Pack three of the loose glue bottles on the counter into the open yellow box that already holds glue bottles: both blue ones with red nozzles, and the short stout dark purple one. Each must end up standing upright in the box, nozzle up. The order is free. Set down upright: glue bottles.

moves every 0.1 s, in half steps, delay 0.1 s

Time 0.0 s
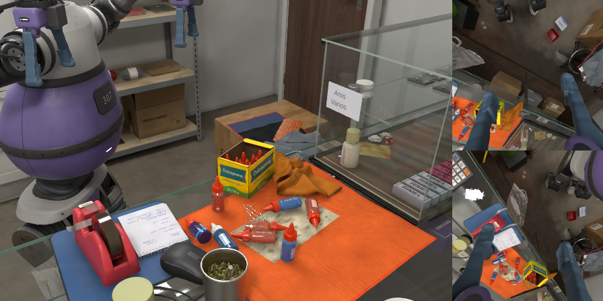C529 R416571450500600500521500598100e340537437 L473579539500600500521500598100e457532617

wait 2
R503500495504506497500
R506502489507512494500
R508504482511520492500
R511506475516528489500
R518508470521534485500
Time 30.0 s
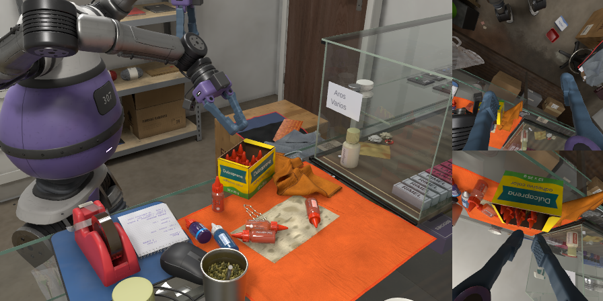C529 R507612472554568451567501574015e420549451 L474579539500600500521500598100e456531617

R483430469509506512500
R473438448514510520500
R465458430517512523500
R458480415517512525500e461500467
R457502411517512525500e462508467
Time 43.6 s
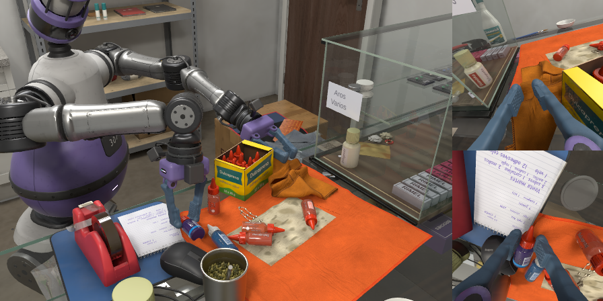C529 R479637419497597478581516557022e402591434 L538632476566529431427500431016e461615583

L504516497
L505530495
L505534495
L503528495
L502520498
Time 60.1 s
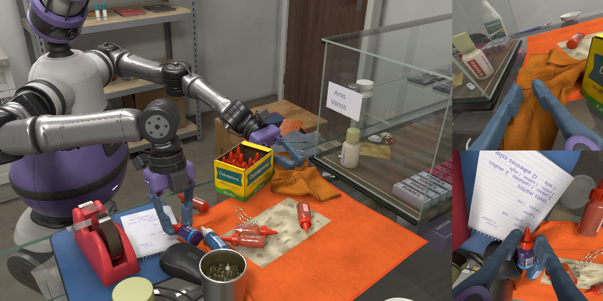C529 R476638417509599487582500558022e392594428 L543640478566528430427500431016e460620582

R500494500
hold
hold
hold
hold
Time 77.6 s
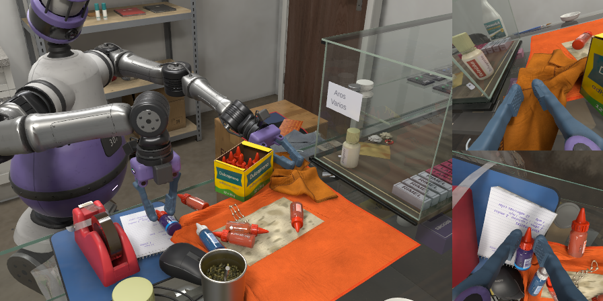C529 R467637426501600496586501551020e387595426 L543640478566528430427500431016e460620582

hold
hold
hold
hold
hold
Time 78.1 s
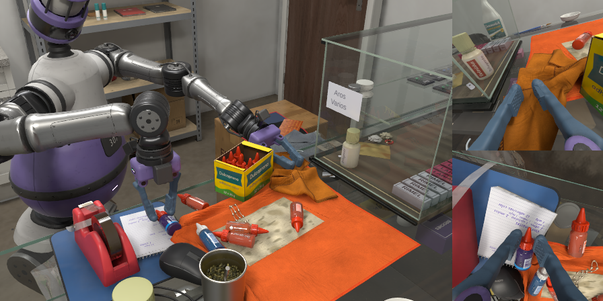C529 R467637426501600496586501551020e387595426 L543640478566528430427500431016e460620582

hold
R500502500500500502514
hold
hold
hold
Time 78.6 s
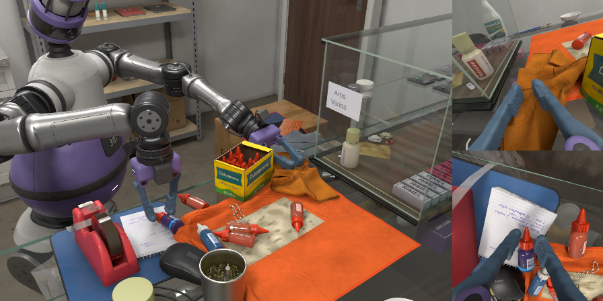C529 R467637426500600496586501551032e388595427 L543640478566528430427500431016e460620582

hold
hold
R504494499
R506480499e501486506
R513468495497498505500e519476514
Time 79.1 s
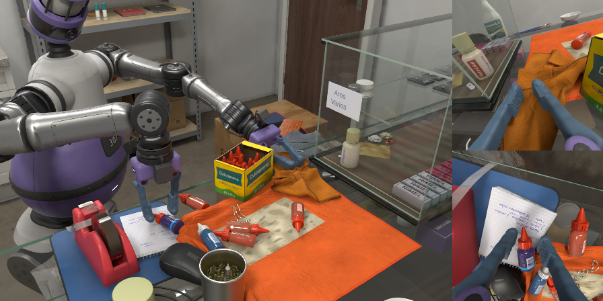C529 R467636426500600497586501551034e388594427 L543640478566528430427500431016e460620582

R523464491493494514500e549470529
R529470490489492525500
R528476488486490530500
R523484491488490523500
R511494496494494511500
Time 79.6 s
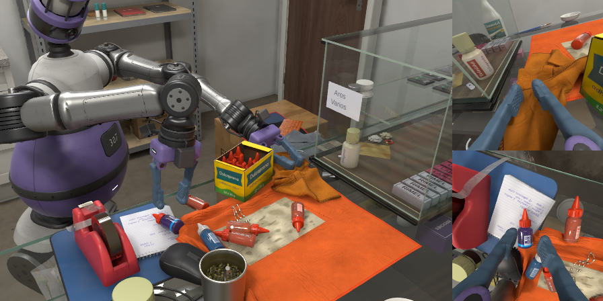C529 R473628424483598488580521555034e402587436 L543640478566528430427500431016e460620582

hold
hold
hold
R513504505495500507473
R526508509489500515500
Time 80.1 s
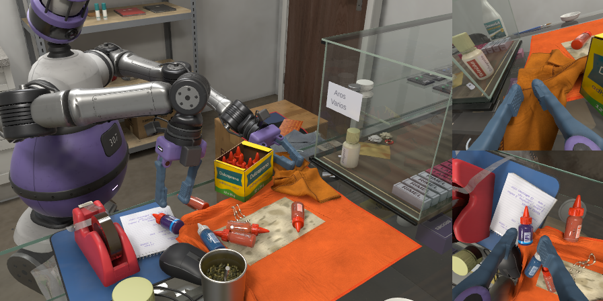C529 R474627423480597486579525556034e406586438 L543640478566528430427500431016e460620582

R533514513485500517500
R533520512486500519500 L503510504
R526530505486500519500
R516534499487500517500
R502534489492500510500
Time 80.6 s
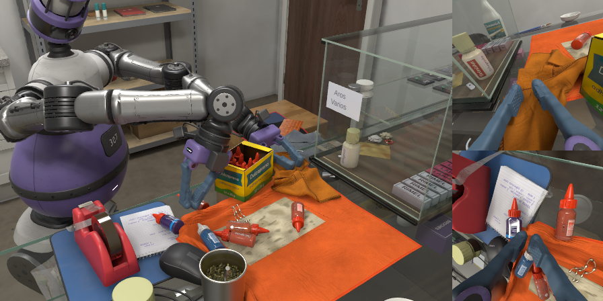C529 R481633426463589474573545552005e421589450 L543640478566528430427500431016e460620582

R494532483
R492528481
R492524483
R493520487
R496518489
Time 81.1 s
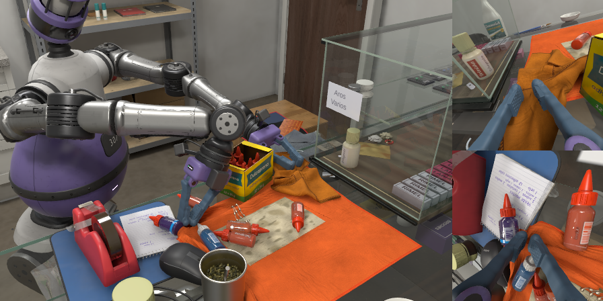C529 R480640422461587471571549550004e422593449 L543640478566528430427500431016e460620582

R496520491
R496520493
R499514494
R499514494
hold
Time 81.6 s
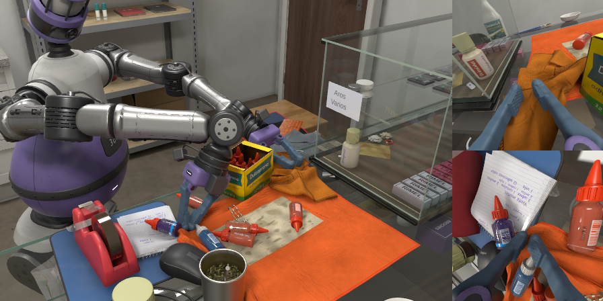C529 R479642421461587471571549550003e422594448 L543640479566528430427500431016e460620582

hold
hold
hold
hold
hold
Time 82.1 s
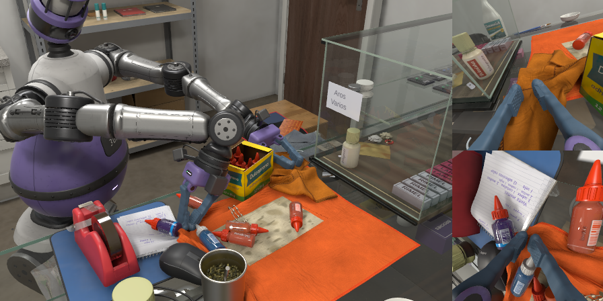C529 R479642421461587471572548550003e422594448 L543640479566528430427500431016e460620582

hold
hold
R499516494502488502500
R500516492502476502500
R500516492500472502500 L504510501
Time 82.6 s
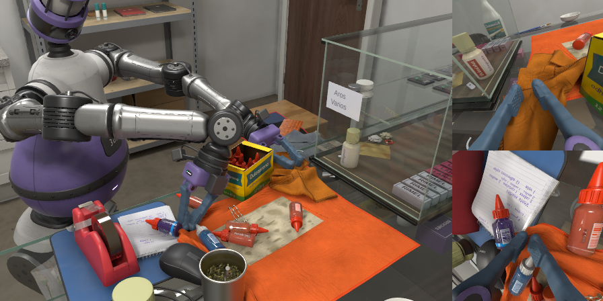C529 R479642421463587469568548555003e421594447 L543640479566528430427500431016e460620582

R502518491500472502500
R500518492502482502500
hold
hold
hold
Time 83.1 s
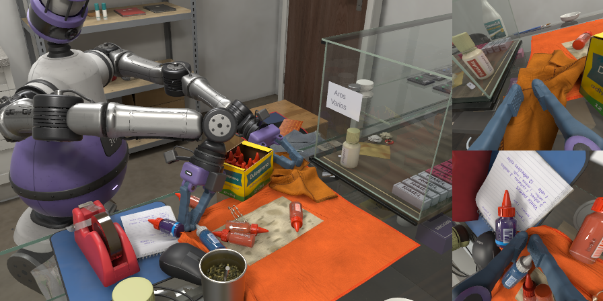C529 R480642421468587463559548565002e417592444 L543640479566528430427500431016e460620582

hold
hold
hold
hold
hold
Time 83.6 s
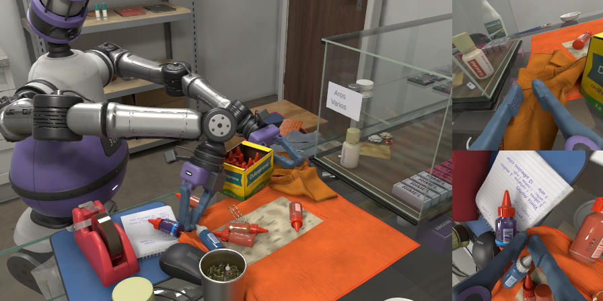C529 R480642421468587463559548565002e417592444 L543640479566528430427500431016e460620582

R496514491505500497513
R493512487509500494500
hold
R494516491
R497518495502500502500
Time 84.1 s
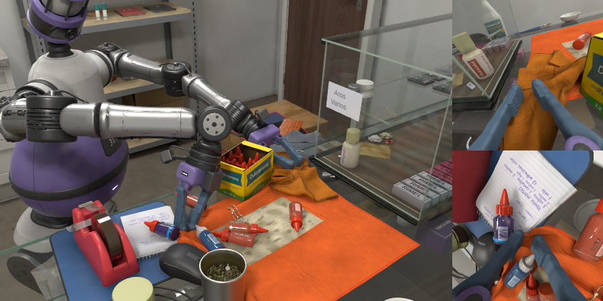C529 R479641420472590466560544567014e415592443 L543640479566528430427500431016e460620582

hold
hold
hold
hold
hold
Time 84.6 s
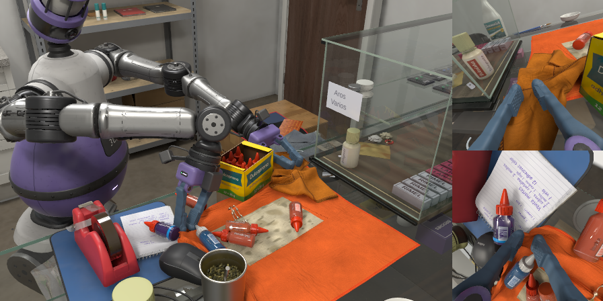C529 R479641420472590467560543567014e415592442 L543640479566528430427500431016e460620582

hold
hold
hold
R494518489511500494511
R491516486520500486500
